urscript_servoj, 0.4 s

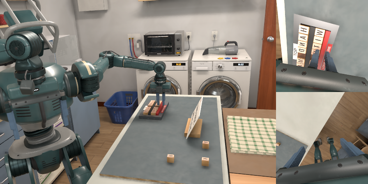R joints 127 13 -103 70 -55 99 -124, 478 -44 1174, 0 0 -100, 0 -100 0, 110. L joints 84 145 -96 99 94 -80 87, -4 650 912, 0 -1 -100, 72 69 -1, 19. Torso joints 371. Base. Camera 1118 -103 1456, -83 45 -33, 50 87 -7
servoj([2.2099, 0.2218, -1.7954, 1.2180, -0.9638, 1.7244, -2.1693]) # right
rq_move(0) # right
servoj([1.4576, 2.5325, -1.6698, 1.7258, 1.6414, -1.4028, 1.5155]) # left
rq_move(211) # left
set_torso([0.371])
set_base([0.000, 0.000, 0.0000])

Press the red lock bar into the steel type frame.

servoj([1.4469, 2.4992, -1.6549, 1.7536, 1.6450, -1.4045, 1.5766]) # left
set_base([0.000, 0.000, -0.0001])
